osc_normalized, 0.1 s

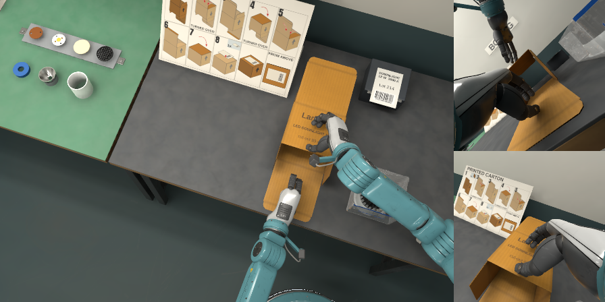R 591 -72 989, 32 35 -88, 86 -50 11, 50, tips 15 13 124, 21 78 125, 4 78 126. L 496 -11 845, 58 -34 -74, -63 38 -67, 22, tips 15 -30 124, 21 -67 125, 4 -67 125. Base. Camera 226 233 2102, 31 -6 -95, -21 -98 0

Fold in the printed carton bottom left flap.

[0.000, 0.000, 0.000, 0.000, 0.000, 0.000, -0.01, 0.000, 0.007, 0.000, 0.000, -0.011, 0.000, 0.000, -0.008, 0.000, -0.054, 0.030, 0.001, 0.000, 0.000, 0.000, 0.40, 0.000, 0.007, 0.000, 0.000, 0.000, 0.000, 0.000, 0.000, 0.000, 0.000, 0.000, 0.000]
